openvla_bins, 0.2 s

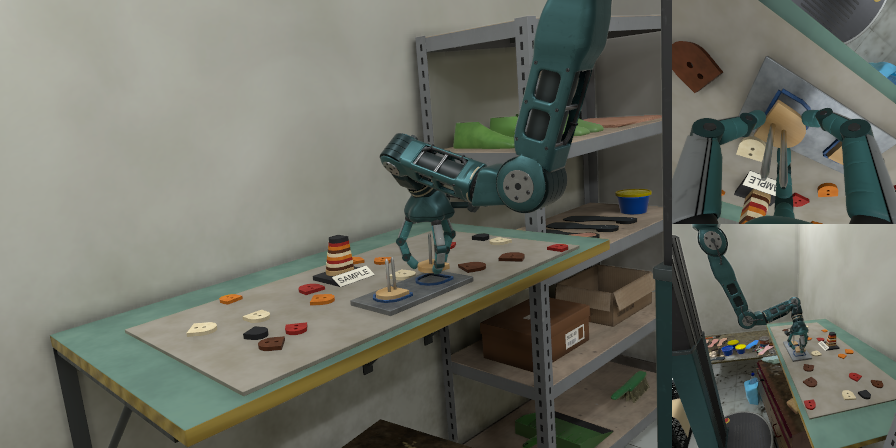R 194 78 1312, 8 97 24, -75 22 -63, 50, tips 0 -33 152, 28 16 152, -29 17 152. Base. Camera 409, -11 -97 -20

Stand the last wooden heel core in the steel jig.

128 131 127 121 119 122 60 128 128 128 128 128 128 128 128 128 128 128 128
